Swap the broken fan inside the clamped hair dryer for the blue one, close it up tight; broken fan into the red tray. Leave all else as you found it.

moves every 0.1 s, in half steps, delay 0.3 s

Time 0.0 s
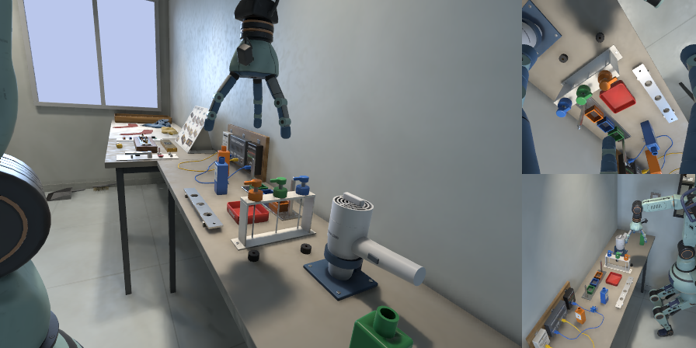C516 R496509382500600500422500563142t500418647i571541647m429541647e431436324

hold
E510503
E534510
E568519
E598528
E616533
E615533
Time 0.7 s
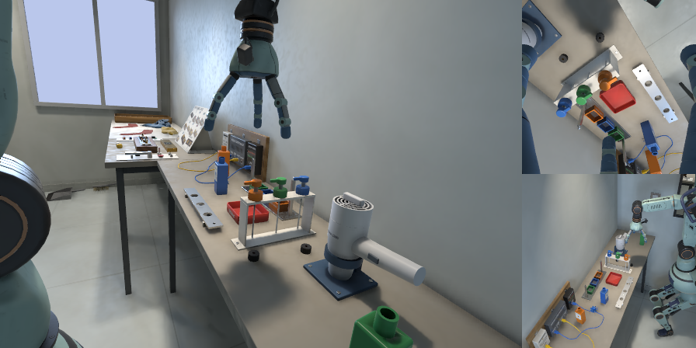C516 R496509382500600500422500563142t500418647i571541647m429541647e431436324

E597527
E563518
hold
hold
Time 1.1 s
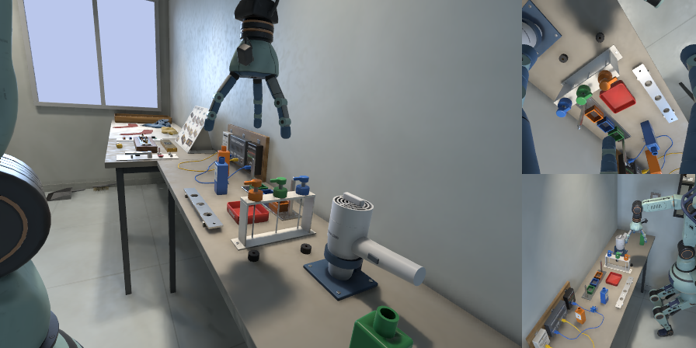C516 R496509382500600500422500563142t500418647i571541647m429541647e431436324

hold
hold
hold
hold
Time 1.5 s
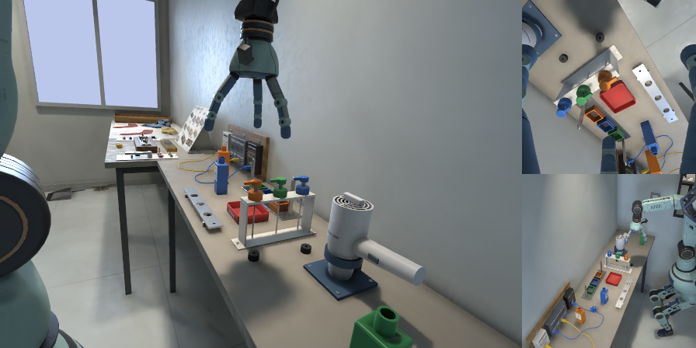C516 R496509382500600500422500563142t500418647i571541647m429541647e431436324

hold
B501502497
B503507492
B506512485
B510518478
B512522471
B515527466
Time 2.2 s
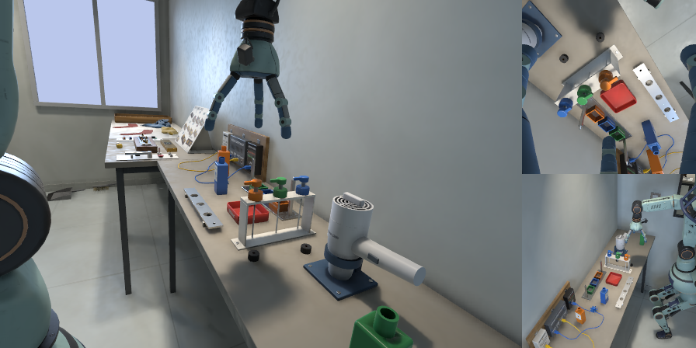C516 R496509382499600500424499565142t500418647i571541647m429541647e430436327

B516530462
B518532459
B519533456
B519535455
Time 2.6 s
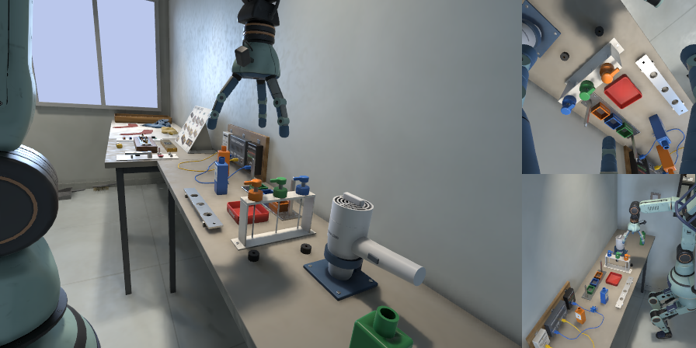C516 R497509388499600500431499572142t500418647i571541647m429541647e425436339

B519535455
B519534456
B518532458
B517530461
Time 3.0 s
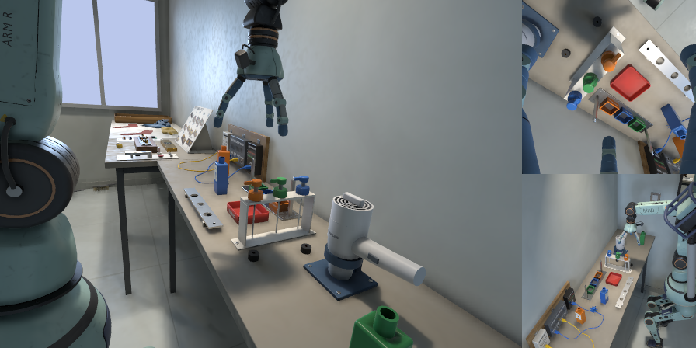C516 R500509396500600500443499582142t500418647i571541647m429541647e422436356

B515527465
B512523471
B509518477
B507513484
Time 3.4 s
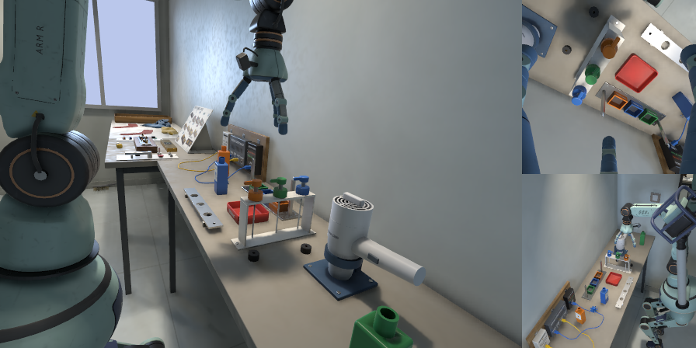C516 R502509401500600500451499587142t500418647i571541647m429541647e420436371

B504508490
hold
hold
hold
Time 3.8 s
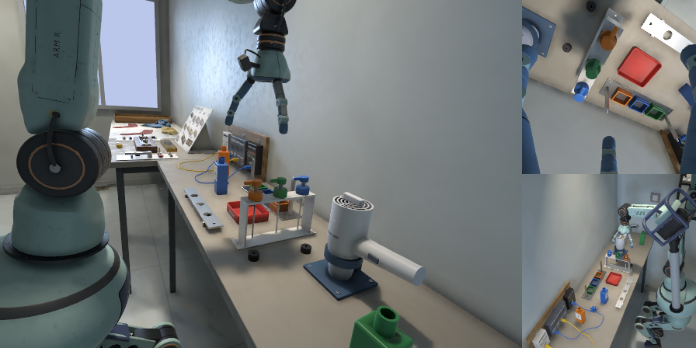C516 R504509403500600500456500590142t500418647i571541647m429541647e420436378

hold
hold
hold
hold
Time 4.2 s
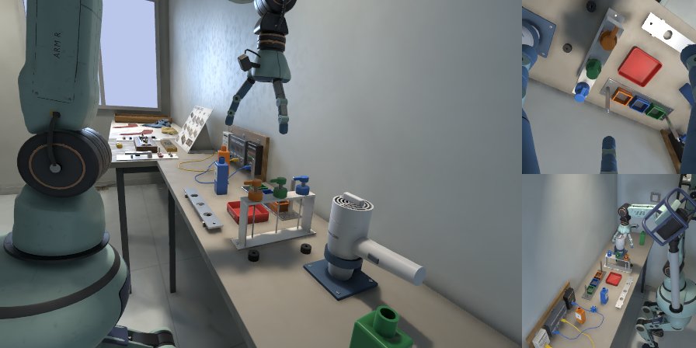C516 R504509403500600500456500590142t500418647i571541647m429541647e420436378

R506500496500506500500t500508500i493496500m507496500
R511502493500514500500t500512500i490494500m510494500
R514502490500524500500t500511500i490494500m510495500
R517502487500536500500t500509499i491495499m509495499
R523502482500552500500t500506500i491495500m509495500
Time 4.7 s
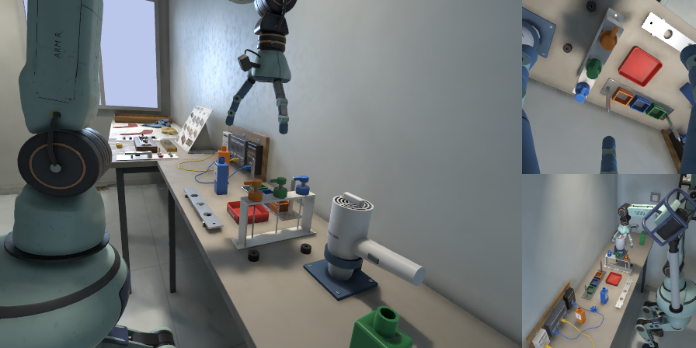C516 R504509402500600500459500591138t500423647i567539647m433538647e421436378

R528504479500566500500t500505500i491495500m509494500
R533504475500578500500t500505500i496498500m504498500
R539504470500590500500t500507500i496498500m504498500
R541504469499600497500t500508500i497498500m503498500
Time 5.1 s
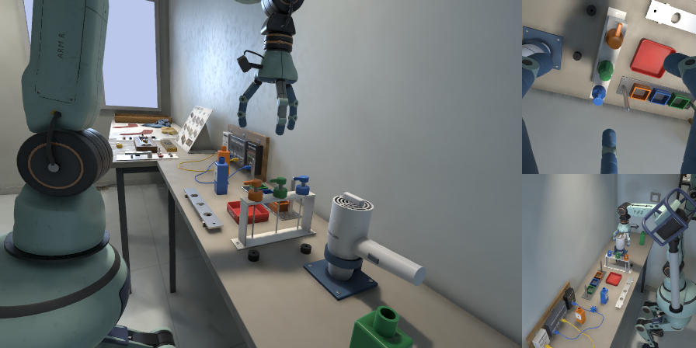C516 R509510399499600501491499600112t500434647i555532647m445532647e425437380

R541506469499606497500t500506501i486492500m514492500
R541504469500608500500t500500499i498499500m502499500
R541504469500608500500t500499500i499499500m501499500
R542506467501610498500t500500499i505503500m495503500
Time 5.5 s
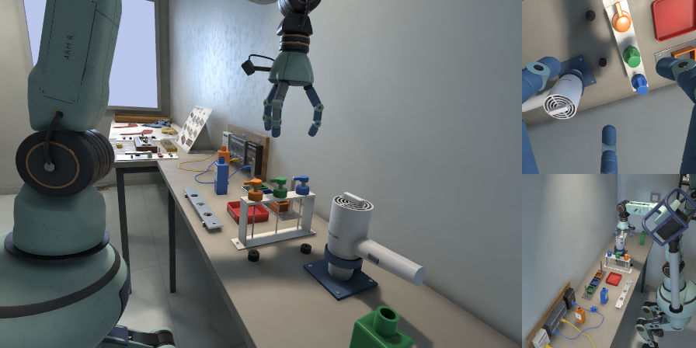C516 R518511392500600500566500575095t500443647i548528647m452528647e432438381

R542506467501610498500
R541504469500610500500
R541504469498610499500
R542506467498610499500
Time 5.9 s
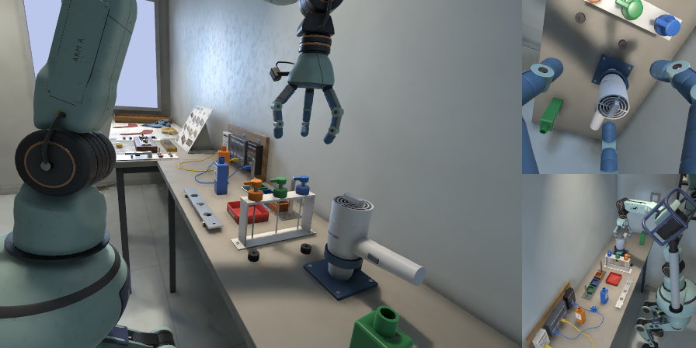C516 R526512386500600501599500513094t500443646i547527647m453527647e440440381

R541506469501608498500
R541506469501610498500
R541506469500610500500
R539508469500608500500
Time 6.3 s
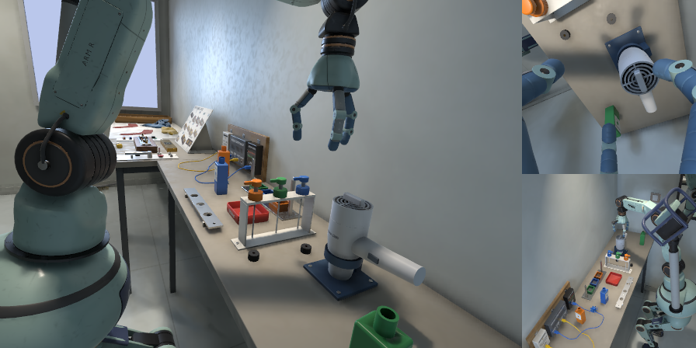C516 R536513379500600500577500436096t500444646i548528647m452528647e449443380

R537510470499610497500
R533510475499610497500
R527510481501608498500
R521512486501602498500
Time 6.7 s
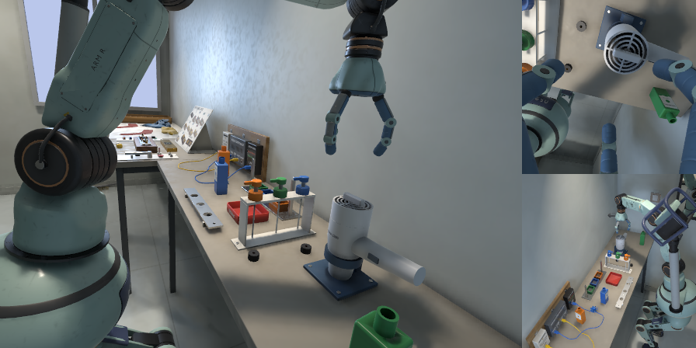C516 R544514372499600500504500400096t500444646i548528647m452528647e458448377

R516512488500596500500
R511512491500586500500
R509514492500572500500
R503512497498556499500
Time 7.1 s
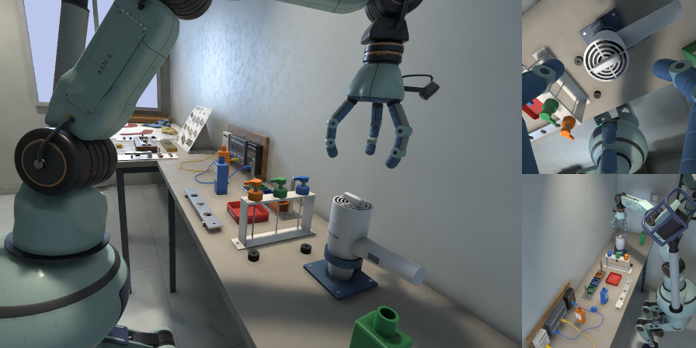C516 R550517368500600500432500427096t500444646i548528647m452528647e463451376

R501510498498544499500
R500508500501530498500
R500508500501518498500
R500504500500508500500
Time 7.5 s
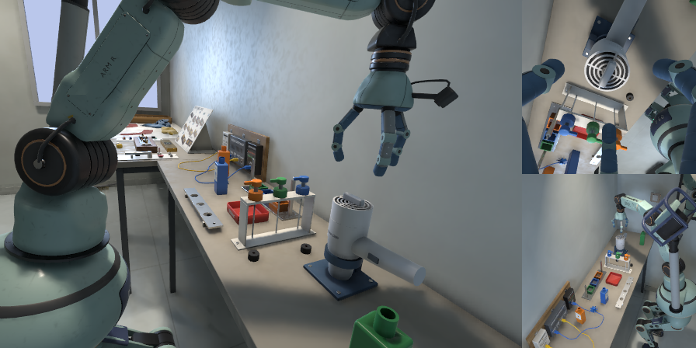C516 R551520366500600500404500473096t500444646i548528647m452528647e465452376

hold
hold
R497512503
R494528506
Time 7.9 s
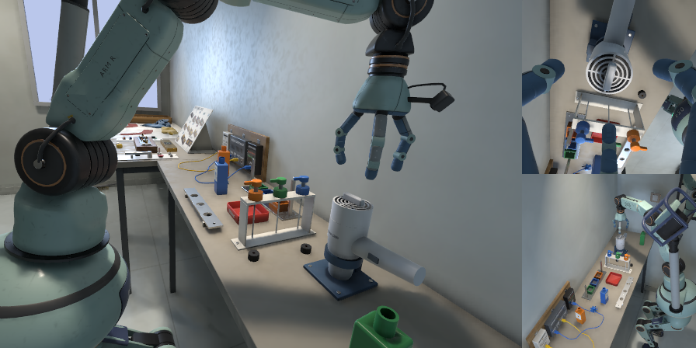C516 R552521366500600500402500481096t500444646i548528647m452528647e465451376

R491546510500502500500
R489560513
R492564512
R493562508500502500500
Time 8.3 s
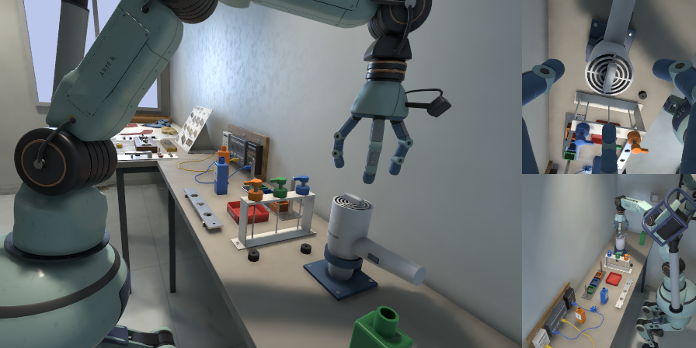C516 R551525367500600500402500481096t500444646i548528647m452528647e464451376

R494550504
R497536501
R500526500
R502518501500502500500
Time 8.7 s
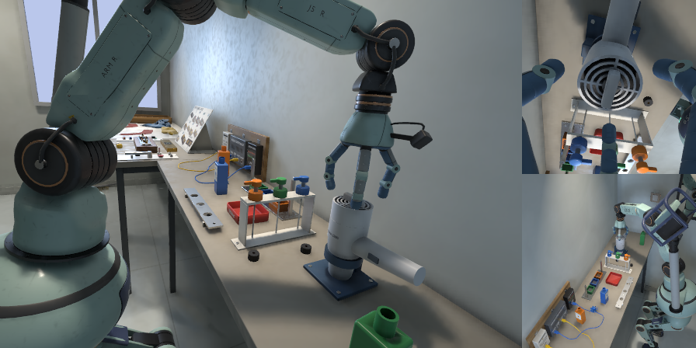C516 R549540369500600500401500483096t500444646i548528647m452528647e465452377

R500510500
hold
hold
Rt500506501i496498500m503498500
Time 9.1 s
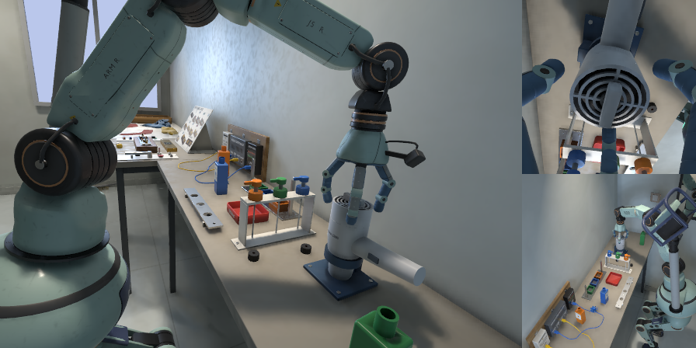C516 R549544369500600500401500484096t500444646i548528647m452528647e466453377

hold
Rm503498499
Rt500504500i496498500m504498500
Rt500504500i496498500m504498500
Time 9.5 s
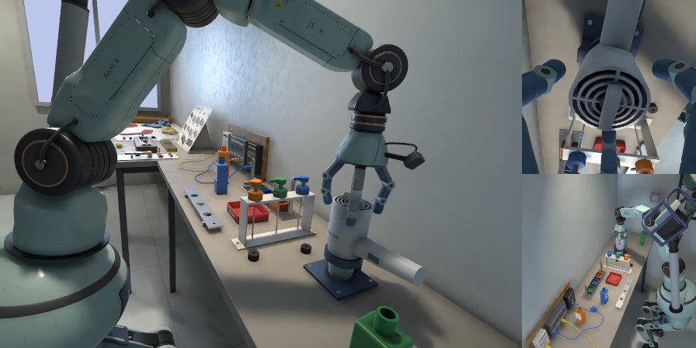C516 R548544369500600500401500484089t500449647i545526647m454527647e466453377

Rt500504500i496497500m504497500
Rt500505500i496497500m504497500
Rt500505500i496497500m504497500
Rt500505500i496497500m504498500
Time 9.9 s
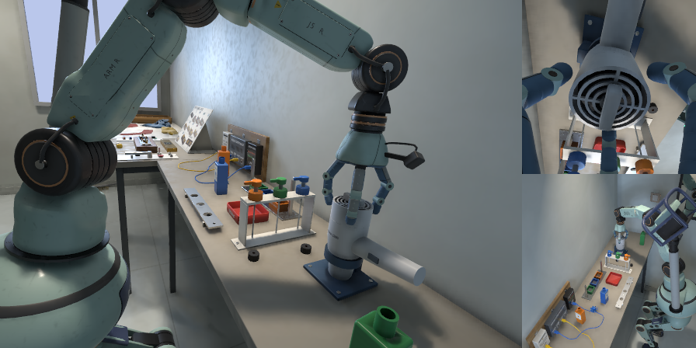C516 R548544369500600500401500484081t500453647i542525647m458525647e466453377

Rt500500499i495497500m505498500
Rt500507498i491495498m509495498
Rt500524493i472484490m528484490
Rt500538486i456475477m543475478
Rt500542482i452473471m547473472
Rt500540483
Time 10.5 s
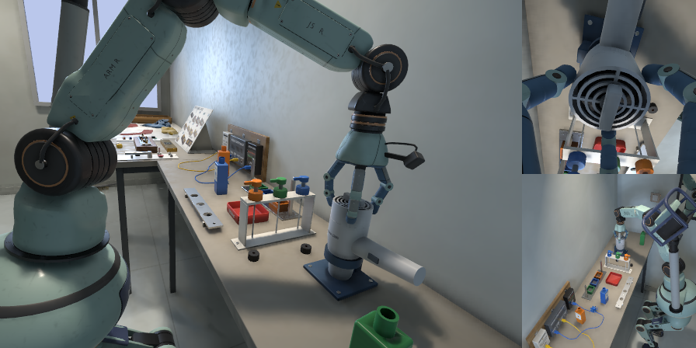C516 R549544369500600500401500484070t500458646i538522646m463521646e466453377

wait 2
R500498500500472500500i453472472
R500498500500442500500
R499496502500418500500
R499496502500402500500i457469473m550477473
R499496502500392500500
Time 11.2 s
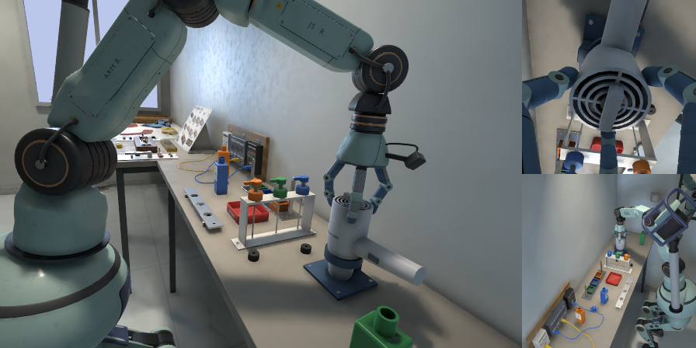C516 R549544369500600500405500470069t500459646i535524646m461519646e466453377

R500496500500390500500
R500496500500390500500
R500496500500392500500
R500496500500394500500
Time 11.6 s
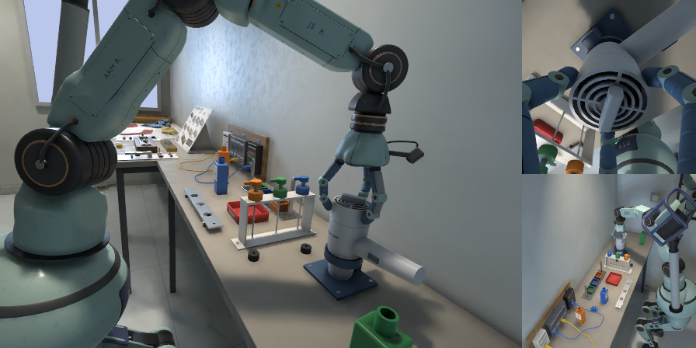C516 R549544370500600500458500409069t500459646i536522646m462520646e466453377

R501496498500392500500
R501496498499392502500i456470472m549476472
R503496499499394502500
R503496499500392500500
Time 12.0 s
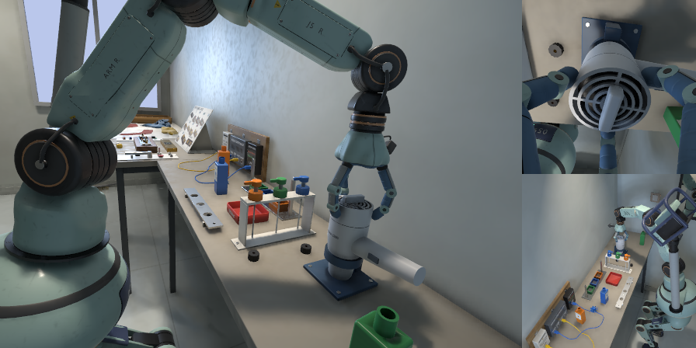C516 R548544370500600500528500404069t500458646i536522646m462520646e466452377

R503496499500392500500
R502496501500392500500
R502496501500394500500
R504496501500394500500
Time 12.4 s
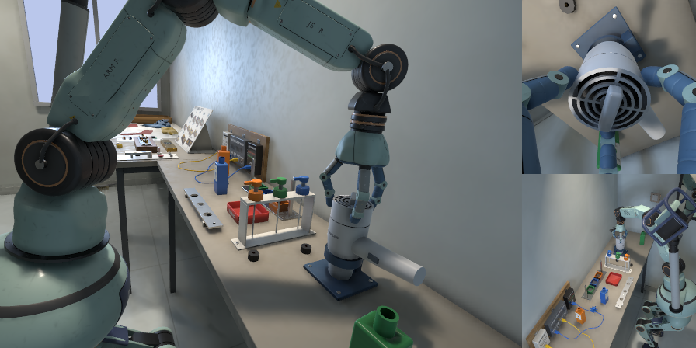C516 R548544369500600500589500454069t500458646i536522646m462520646e466452377

R504496501498392499500
R504496501498394499500
R504496501500394500500
R502496501500392500500
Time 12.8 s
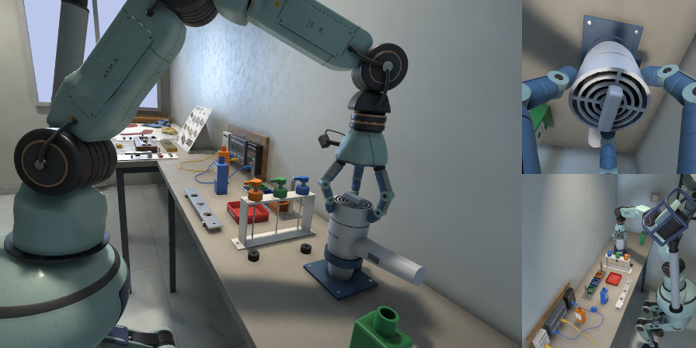C516 R548544369500600500594500533069t500458646i537522646m462520646e466452377

R501496503500394500500
R501496503498392499500
R501496503498390499500
R501496503500392500500
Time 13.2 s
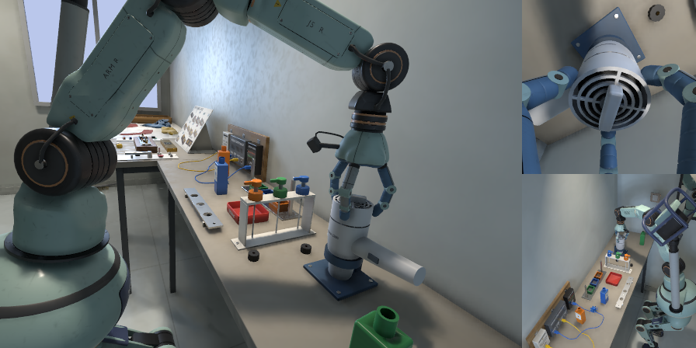C516 R548543369500600500533500594069t500458646i537521646m463521646e466452377

R501496503500394500500
R499496502500392500500
R499496502500394500500
R499496502500412500500
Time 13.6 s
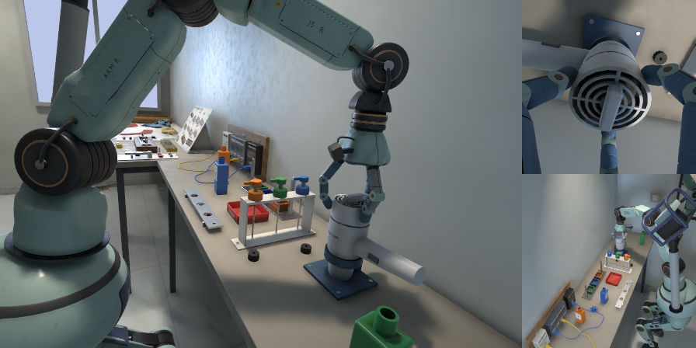C516 R549543369500600500463500593069t500458646i538521646m463521646e466452377

R499496502500432500500t500531490i463476483m538480483
R499496502500462500500t500511498i486491497m514493497
Rt500499500i501500500m499500500
R498498499500498500500t500497500i502501500m497501500
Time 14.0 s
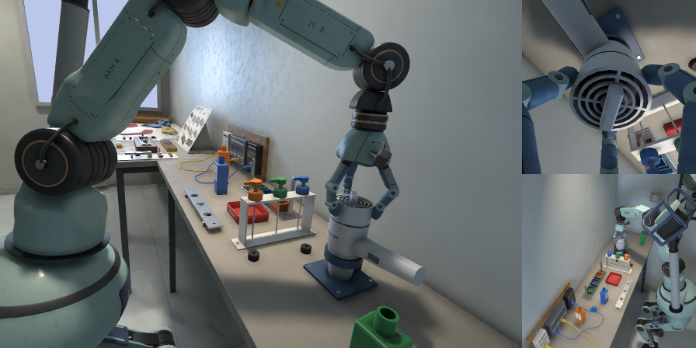C516 R549543369500600500411500546069t500458646i538521646m464521646e466453377

R498498499t500495500i503502500m496502500
Rt500493500i505503500m494503500
Ri504503500
Rt500497500i502502500m497502500
